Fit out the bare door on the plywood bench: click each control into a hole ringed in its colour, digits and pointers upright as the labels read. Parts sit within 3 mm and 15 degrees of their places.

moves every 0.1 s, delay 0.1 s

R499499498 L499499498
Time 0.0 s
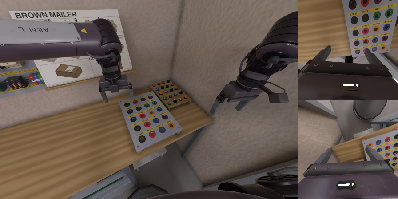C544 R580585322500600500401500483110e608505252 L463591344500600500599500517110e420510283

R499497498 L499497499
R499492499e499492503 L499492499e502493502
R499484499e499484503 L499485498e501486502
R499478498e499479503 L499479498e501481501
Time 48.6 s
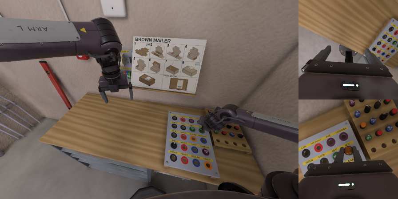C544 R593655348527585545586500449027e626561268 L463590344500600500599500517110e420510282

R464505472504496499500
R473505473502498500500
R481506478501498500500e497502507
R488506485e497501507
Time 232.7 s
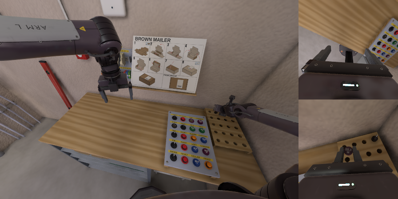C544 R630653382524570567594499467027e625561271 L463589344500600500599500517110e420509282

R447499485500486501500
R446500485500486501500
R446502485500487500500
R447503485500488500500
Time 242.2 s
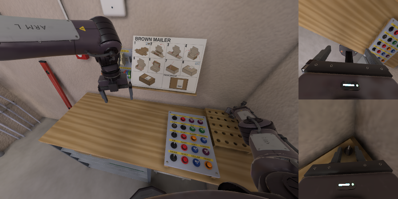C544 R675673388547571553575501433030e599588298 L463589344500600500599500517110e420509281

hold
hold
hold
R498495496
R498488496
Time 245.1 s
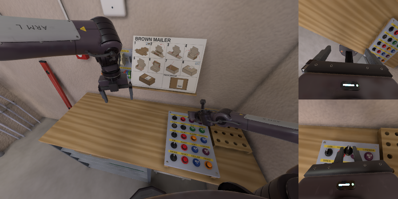C544 R572650369500571571600500500028e623562275 L463589344500600500599500517110e420509282

R453509481500493500500
R459510482500494501500
R467511485500495501500
R477511488500497500500
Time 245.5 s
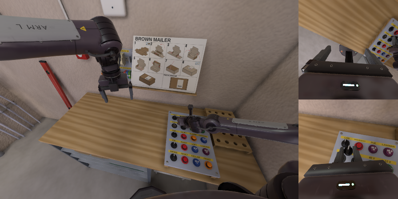C544 R553654361492571570599500511028e620566282 L463589344500600500599500517110e420509282

R486510492
R493507496
R498504497
R499501498
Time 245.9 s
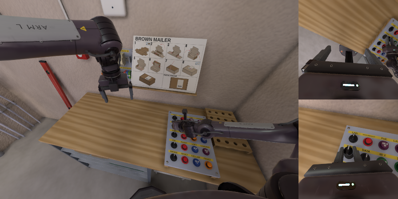C544 R548658359491571570599500513028e618567285 L463589344500600500599500517110e420509282

hold
hold
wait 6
R500500499
hold
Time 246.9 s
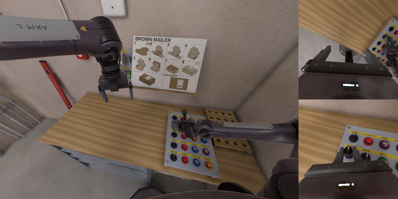C544 R548659359491571570599500513028e618568285 L463589344500600500599500517110e420509282

hold
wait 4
R499503498501502500500
R499507498501503500500
R500509498500503500500
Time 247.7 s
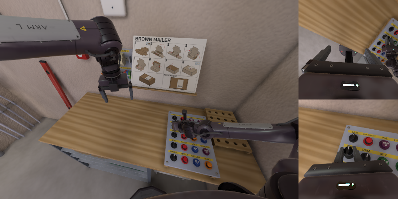C544 R548660359492571570599500511028e618568286 L463589344500600500599500517110e420509282

R500510499e493503509
R499512499
R499513499
R499514498
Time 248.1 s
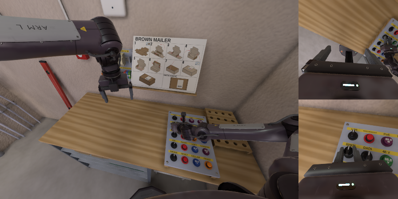C544 R548665359494571570600500509028e615570289 L463589344500600500599500517110e420509282

R500513499
R499512498
R499514498
R499515498
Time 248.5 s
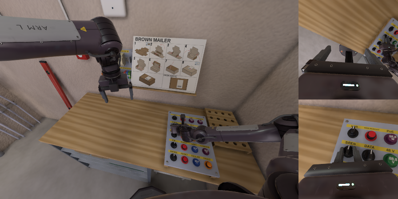C544 R548669360494569572600501508028e613573292 L463589345500600500599500517110e420510283

R499515498497499499500
hold
hold
R499508498
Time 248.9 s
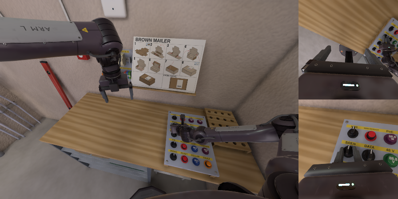C544 R548669361494569572600500508028e613573293 L463590345500600500599500517110e421510284

R499502498
R499499498
R499497498
hold
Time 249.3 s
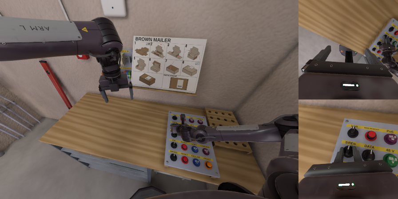C544 R548669358494571570600500509028e614572289 L463590344500600499599500517110e421509282

hold
hold
hold
R499499498500500500500
hold
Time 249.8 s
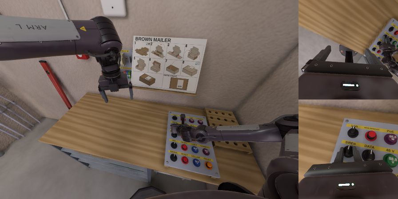C544 R548669359494571570600500508027e614572289 L463589344500600500599500517110e420509282

hold
hold
R499499499
hold
hold
hold
R500499499500500500513
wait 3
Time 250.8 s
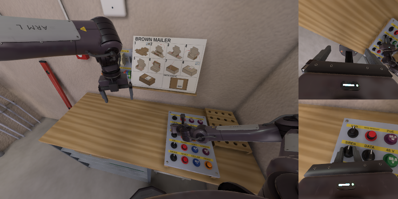C544 R548669359494571570600500509032e614572290 L463589344500600500599500517110e420509282

R499499498
R499495498
R499488498
R499482498501499499500
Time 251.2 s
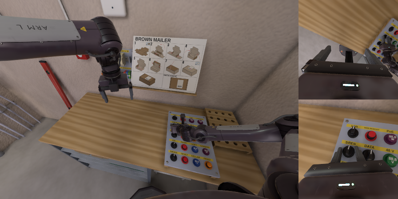C544 R548668359494571570600500508040e614572289 L463589344500600500599500517110e420509282

R499477498
R502476492499500500500
R507478483497501500500
R512478471495502500500
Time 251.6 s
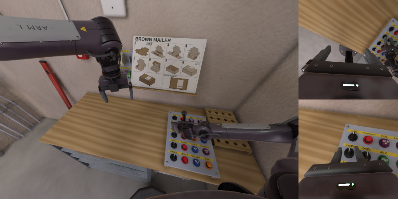C544 R549658356494572570600500509040e620567283 L463589344500600500599500517110e420509282

R516476462493503499500
R518476457491503499500
R518477456489504499500
R518478455488504499500
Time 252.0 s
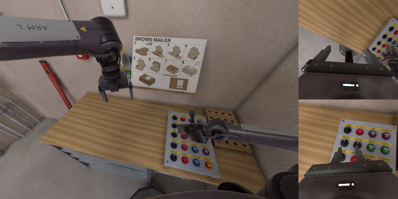C544 R556648340497579561600500505040e626560268 L463589344500600500599500517110e420509282

R519479455488504500500
R515486466491504500500
R507494484
hold
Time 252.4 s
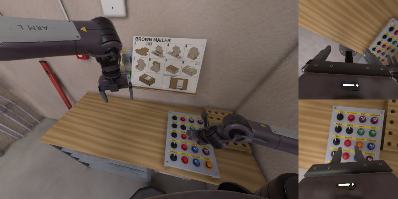C544 R563640325500587550600500500040e628557258 L463589344500600500599500517110e420510282

R499500500499500499500
hold
hold
hold
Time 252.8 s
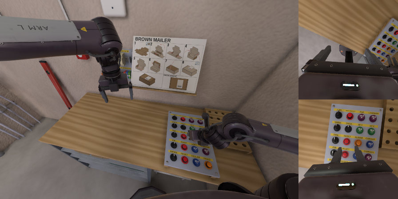C544 R563640324501587549600500499040e628558259 L463590344500600500599500517110e420510282

hold
hold
hold
hold
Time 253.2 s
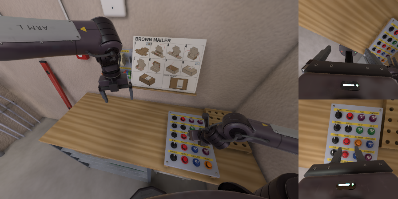C544 R563640324501587549600500499040e628558259 L463589344500600500599500517110e420510282

hold
hold
hold
hold
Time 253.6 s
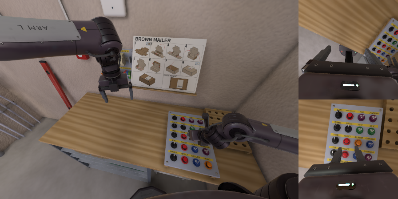C544 R563640324501587549600500499040e628558259 L463590344500600500599500517110e420510282

hold
hold
hold
hold
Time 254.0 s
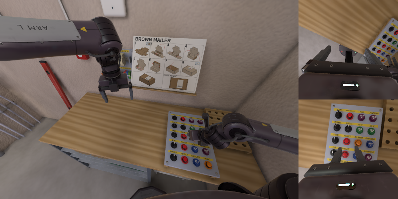C544 R563640324501587549600500499040e628558259 L463589344500600500599500517110e420510282

hold
hold
hold
hold
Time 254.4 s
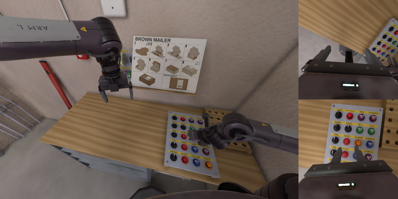C544 R563640324501587549600500499040e628558259 L463589344500600500599500517110e420510282

done
